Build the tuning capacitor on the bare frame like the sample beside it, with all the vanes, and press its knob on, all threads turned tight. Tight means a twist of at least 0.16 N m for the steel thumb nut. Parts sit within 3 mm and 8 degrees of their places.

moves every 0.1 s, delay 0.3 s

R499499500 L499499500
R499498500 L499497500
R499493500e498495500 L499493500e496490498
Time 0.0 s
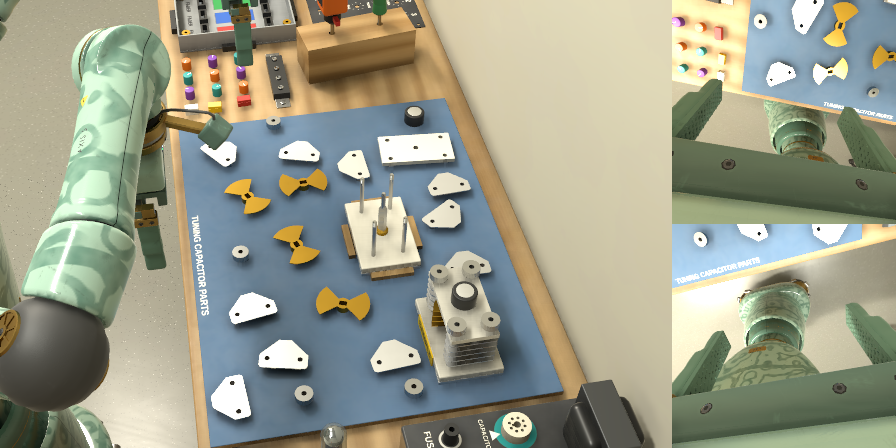C546 R444689428500600501517500401110e436651357 L461691519501600500517500402110e405655561

R498487499e496489500 L498487499e494482496
R497482499500500499500e495483500 L497481499500500499500e493478495
R498479500e494480500 L498478499e493476494
R499475500e492478501 L499475500e494474493
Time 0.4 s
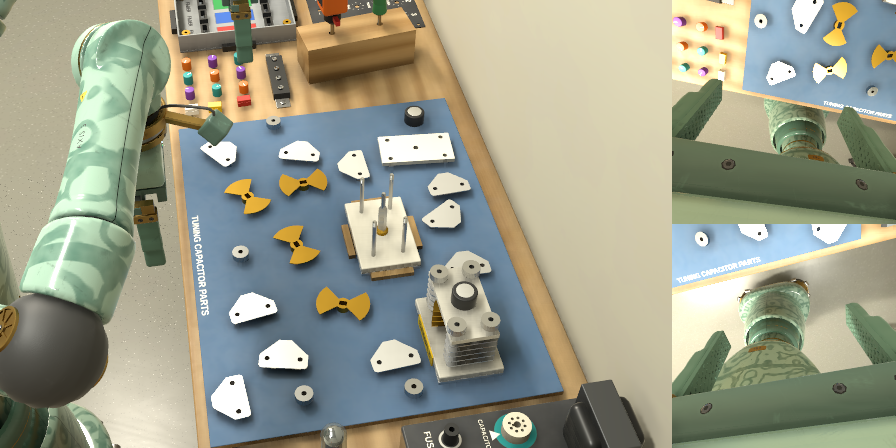C546 R444688428500600501517500401110e436650357 L461690519500600500517500402110e404653560

R500476500e492478501 L500476500e495476493
R499480500e494480501 L499480500e496479495
R499480500e494480500 L499480500e496479495
R499478500e493478500 L500478500e496478494
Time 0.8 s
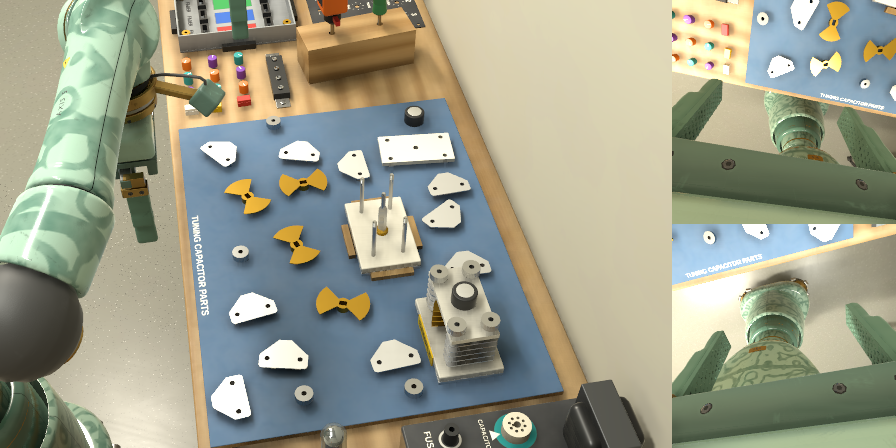C546 R443679428501600501517500401110e433641358 L460680519501600500517499402110e401642558

R499480500e494479500 L499480500e497479495
R500481500e494480500 L499481500e497480496
R500479500e494479501 L500479500e497479495
R499480500e495480500 L500480500e497480495
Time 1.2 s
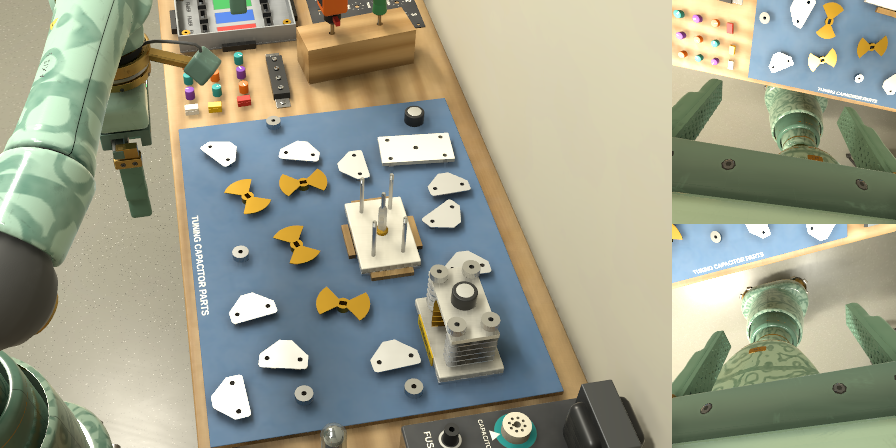C546 R443668428501600500517500401110e430631358 L460669519501600500517499402110e399632555

R499480500e495480500 L500480500e497480495
R500480500e495479501 L500480500e498480495
R500480500e495479501 L500481500e498480496
R500479501e495478501 L500480500e498480496
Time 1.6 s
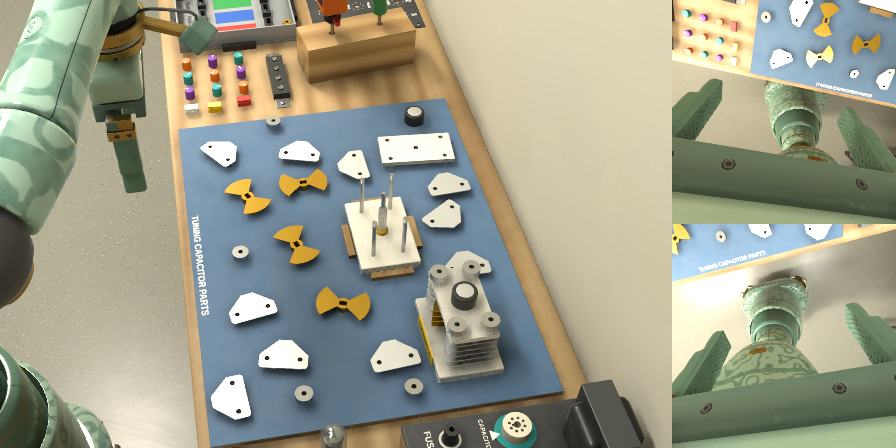C546 R443660428501600500517500401110e427622358 L460661519501600500517499402110e398623553

R500479501e495478501 L499479500e498480495
R500480500e495480501 L499480500e498481495
R500483499e496483500 L500483500e499483496
R500483500e497482500 L501483500e499483496
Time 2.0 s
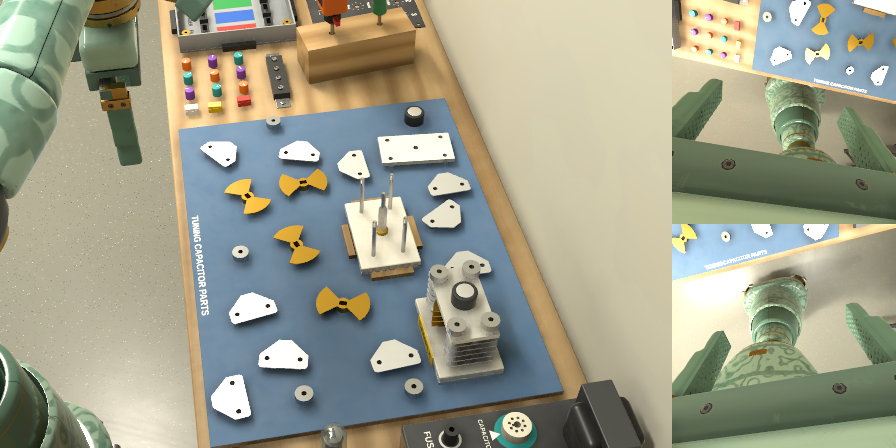C546 R443650428501600500517500401110e425612359 L460651519501600500517499402110e397614551

R500483500e497481500 L500483500e500483497
R500486500e498482500 L500486500e500484498
R500491500500500501500e499488500 L500491500500500500500e500489499
Re500495500
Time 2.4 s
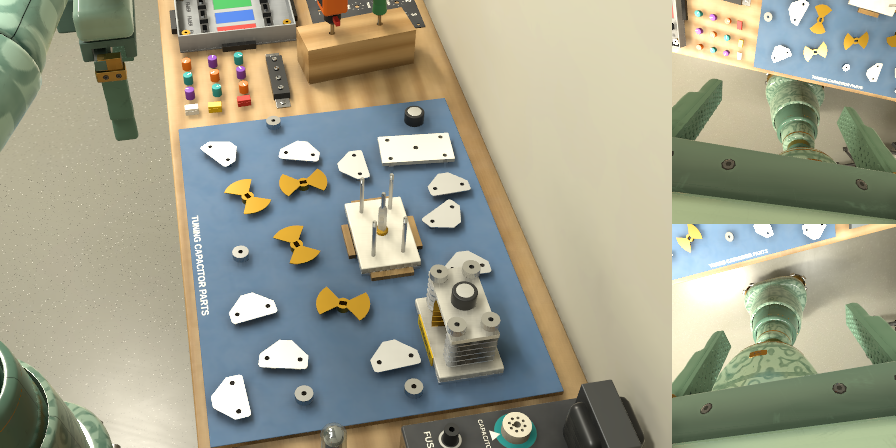C546 R443643428501600500517500401110e423604360 L461644519501600500517499402110e396606549

hold
L500499500
hold
R499498500
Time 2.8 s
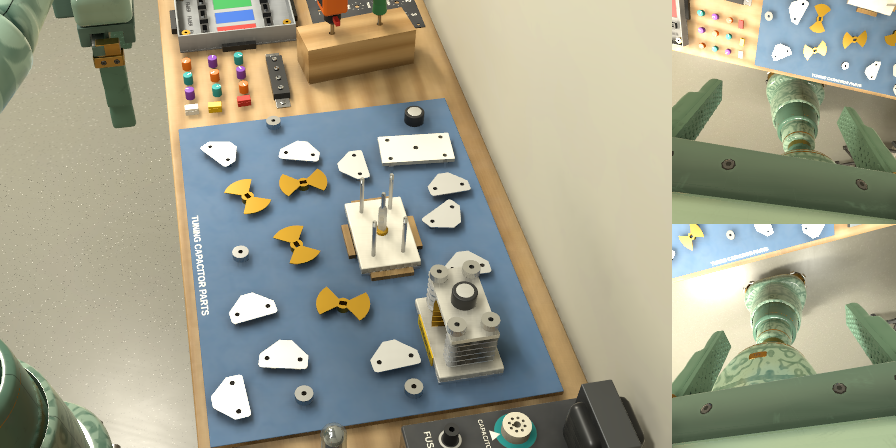C546 R444640428500600500517500402110e423599360 L461641519501600500517500402110e396601549

hold
B502499496
B505496489
B509493481
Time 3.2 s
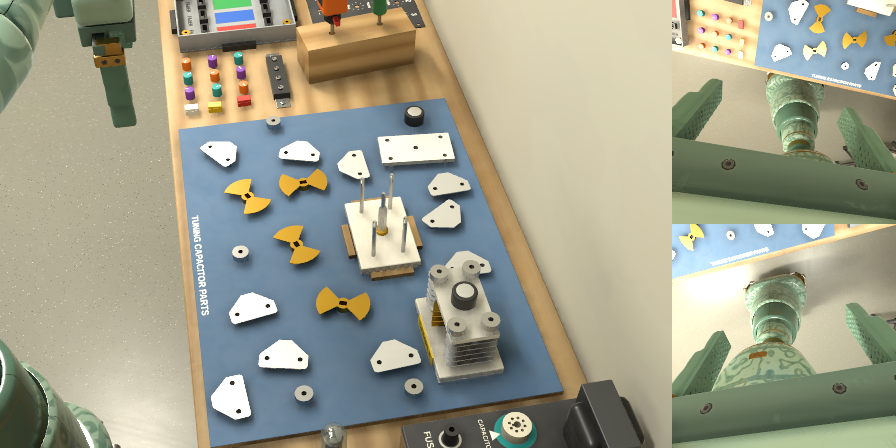C546 R444639428500600500517500401110e423599360 L461641519501600500517499402110e396601549

B513491474
B516489468
B519487462
B521485458
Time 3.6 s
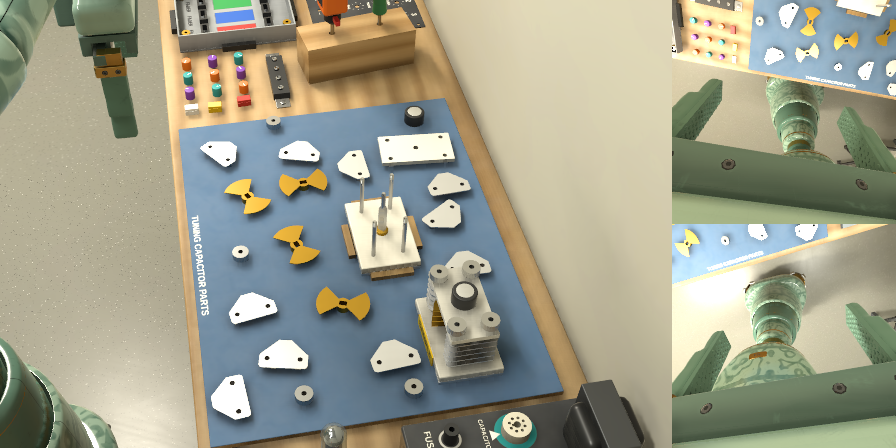C546 R446639422500600500513500401110e422599356 L467641512501600499513499401110e402601546

B522483455
B523482452
B524482450
B523483451
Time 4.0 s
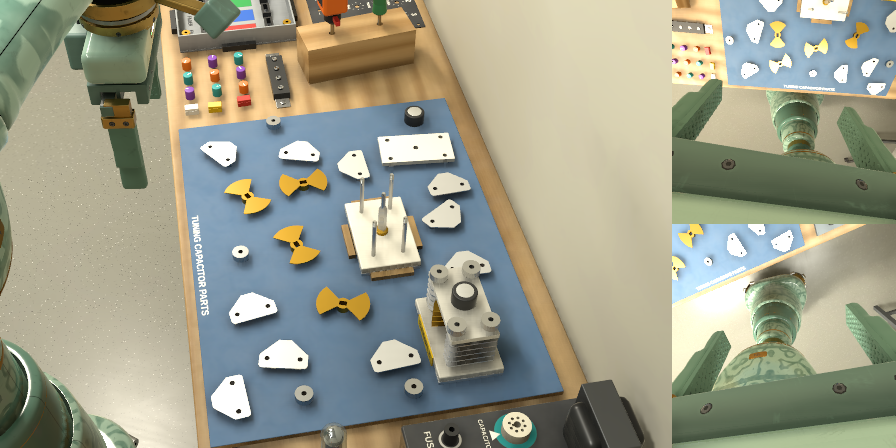C546 R452639405500600500501500400110e420599343 L483641492501600499501499400110e422601534

B523483452
B522484455
B520486460
B517488465
